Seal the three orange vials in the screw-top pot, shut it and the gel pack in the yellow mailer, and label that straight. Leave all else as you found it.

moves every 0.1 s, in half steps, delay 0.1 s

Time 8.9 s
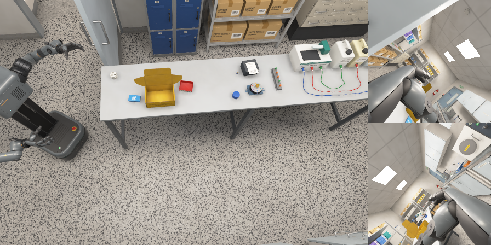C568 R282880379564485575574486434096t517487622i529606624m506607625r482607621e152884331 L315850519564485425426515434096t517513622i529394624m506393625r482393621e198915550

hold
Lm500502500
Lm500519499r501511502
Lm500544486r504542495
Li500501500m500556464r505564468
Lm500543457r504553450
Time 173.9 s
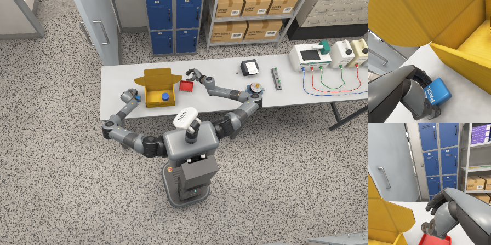C568 R518890502429570509501488599028t517524623i526569624m506569624r487541567e623837423 L417929477500600500493500400050t517489624i526422625m506422625r487458557e400842372

hold
L501474497
L504446492
L505424479499498498500e478446474
L512416464
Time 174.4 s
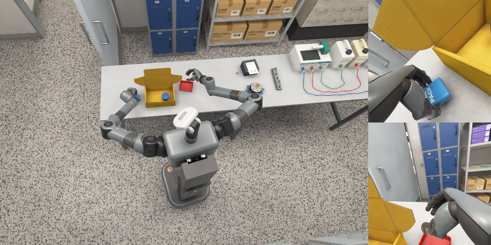C568 R518890503429570509501488599028t517524623i526569624m506569624r487541567e623837423 L417922476500600500493500400050t517489624i526422625m506422625r487458557e397835369

L522410462499496496500
L537416467500492496500
L560430484501486497500
L578454499500482500500
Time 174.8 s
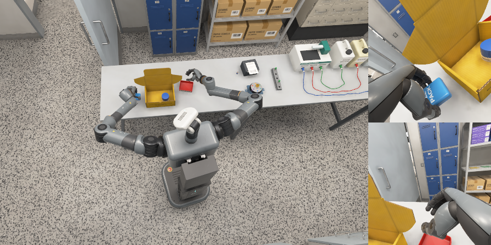C568 R518889502429570509501488599028t517524623i526569624m506569624r487541567e623837423 L422906469502600500496500400050t517489624i526422625m506422625r487458557e394827362

L592474517499484503500
L596490529500490504500
L596498535501494504500e529528568
L588502536501496502500e533524567
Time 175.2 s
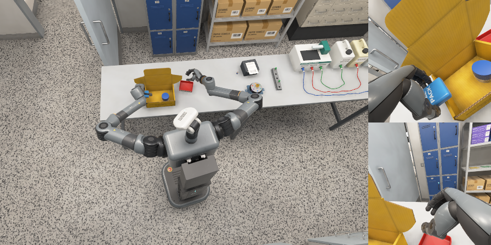C568 R518890502429570509501488599028t517524623i526569624m506569624r487541567e623837423 L440899471501600500507500400050t517489624i526422625m506422625r487458557e396831368

L573504531501498502500e532520557
L556504524501498502500e526516542
L531502514502498499500
hold
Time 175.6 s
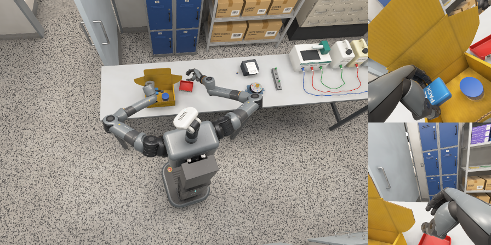C568 R518890503429570509501488599028t517524623i526569624m506569624r487541567e623837423 L457900478500600500510500400050t517489624i526422625m506422625r487458557e404835381

hold
hold
hold
R500500500
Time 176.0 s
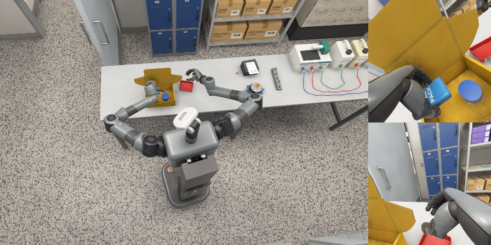C568 R518889502429570509501488599028t517524623i526569624m506569624r487541567e623837423 L457900478500600500510500401050t517489624i526422625m506422625r487458557e404836381

L502502499
L501524497500502500500
L502550495
L500572494498502501500
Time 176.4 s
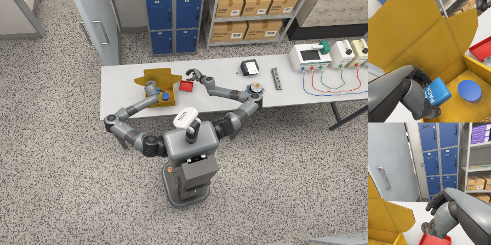C568 R518890502429570509501488599028t517524623i526569624m506569624r487541567e623837423 L458904477500600500509500400050t517489624i526422625m506422625r487458557e404839381

L499582496
L499578498e513536501
L501566497e514530503
L499546498
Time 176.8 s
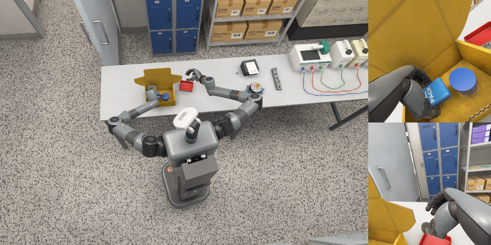C568 R518890503429570509501488599028t517524623i526569624m506569624r487541567e623837423 L458919477500600499509499400050t517489624i526422625m506422625r487458557e407845381

L500530500503500501500
L499522498
L501520497500500500500t501489499i500505500m500506499r500499500
L500512500t500496500i500502500m500502500r500499500
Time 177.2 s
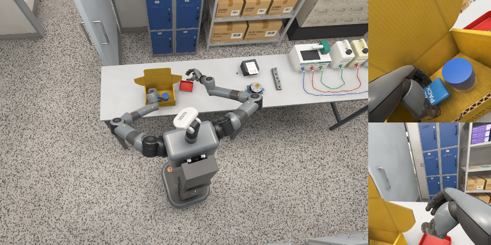C568 R518890502429570509501488599028t517524623i526569624m506569624r487541567e623837423 L458928477500600500509500400050t517489624i526422625m506422625r487458557e409850381

Lt500501500i500499500m500499500r500501500
Lt500501500i500499500m500499500r500501500
Lt500502500i500498500m500498500
Lt500502500i500497500m500498500
Lt500505500i501493500m500493500r500500502
Lt500503500r500501505
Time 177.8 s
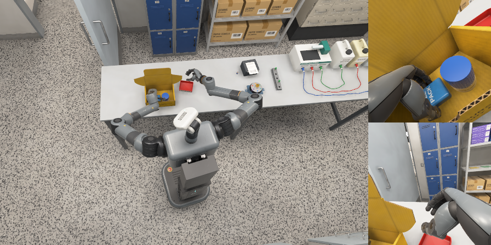C568 R518890502429570509501488599028t517524623i526569624m506569624r487541567e623837423 L458929477500600500509500400056t517492624i527419625m506420625r487458557e409850381

Lt501500500r500501505
Lt500498500i500499500r500501506
Lr500501505
Lr500500504
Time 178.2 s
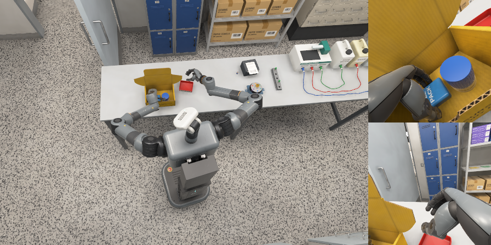C568 R518890502429570509501488599028t517524623i526569624m506569624r487541567e623837423 L458929477500600500509500400063t517493624i527414625m506414625r487460563e409850381

Lr500500503
hold
hold
L500470500
L500438500
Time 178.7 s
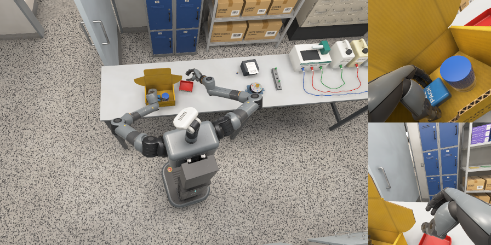C568 R518890502429570509501488599028t517524623i526569624m506569624r487541567e623837423 L458928477500600500509500400062t517493624i527414625m506414625r487460567e408849381

L501414502e478450498
L500408500e482448502
L497414499e482450496
L490428495499500498500t500498500i500502500m500503500
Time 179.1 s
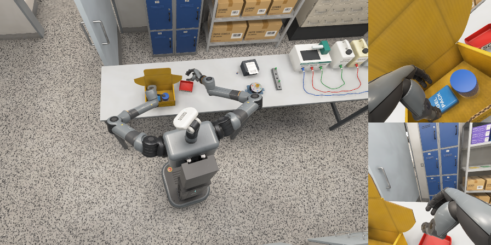C568 R518890502429570509501488599028t517524623i526569624m506569624r487541567e623837423 L458910477500600500509500400062t517493624i527414625m506414625r487460567e404839381

L458446484501500491500t500492500i499508500m500509500
L425460470505498483500t500489500i499511500m500512500
L408470464508498476500t500489500i499512500m500513500
L409478467510498469500t500490500i499507500m500506500
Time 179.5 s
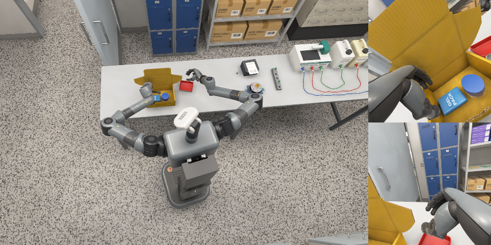C568 R519890503429570509501488599028t517524623i526569624m506569624r487541567e623837423 L449900474506600502509501400049t517487624i526421625m506421625r487460567e399833372

L424486479510498464500t500492500i499506500m500506500
L442492492510498464500t500497500
L442496500508496465500t500501500i500501500m500502500e493474475
L434496507510496464500t500496499i500504499m500503499r500500499
